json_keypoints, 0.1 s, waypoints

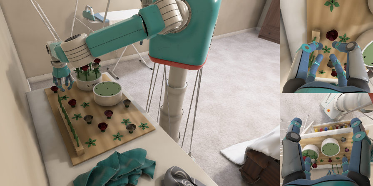R 223 -63 343, 0 1 -100, 0 100 1, 126, tips 0 -73 123, 72 0 123, 0 72 123, -72 0 123. L 521 313 156, 0 0 -100, 32 -95 0, 33, tips 0 26 123, 20 0 124, 0 -20 123, -20 0 124. Base. Camera -130 948 723, 28 -77 -58, -93 -37 4
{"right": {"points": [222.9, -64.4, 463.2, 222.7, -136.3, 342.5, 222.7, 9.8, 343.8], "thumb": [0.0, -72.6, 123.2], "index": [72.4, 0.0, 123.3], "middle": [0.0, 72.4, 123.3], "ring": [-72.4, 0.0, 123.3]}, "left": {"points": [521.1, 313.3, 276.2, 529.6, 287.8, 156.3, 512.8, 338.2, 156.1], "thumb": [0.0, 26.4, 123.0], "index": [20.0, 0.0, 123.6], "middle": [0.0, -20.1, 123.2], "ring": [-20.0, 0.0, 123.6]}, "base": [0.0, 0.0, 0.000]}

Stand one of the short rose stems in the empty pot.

{"right": {"points": [223.6, -63.3, 462.7, 223.5, -136.3, 342.7, 223.5, 9.8, 342.8]}, "left": {"points": [535.6, 352.4, 264.2, 539.4, 341.8, 144.1, 531.2, 364.5, 144.3], "thumb": [0.0, 10.5, 116.8], "index": [-4.1, 0.0, 111.2], "middle": [0.0, 3.2, 111.0], "ring": [3.2, 0.0, 111.2]}, "base": [1.2, 0.0, 0.000]}
